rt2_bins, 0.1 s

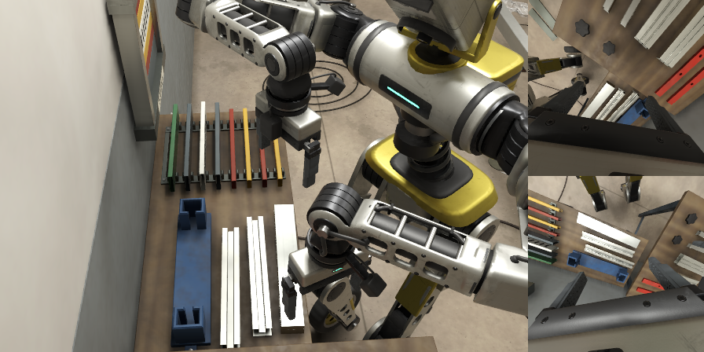R 337 -52 1117, 0 0 -100, 0 100 0, 110. L 421 148 1016, 0 0 -100, 98 -21 0, 110. Base. Camera 794 473 1790, -43 -55 -72, -79 62 0

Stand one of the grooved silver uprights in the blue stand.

0 128 128 128 128 128 128 0 128 128 128 128 128 128 0 128 128 116
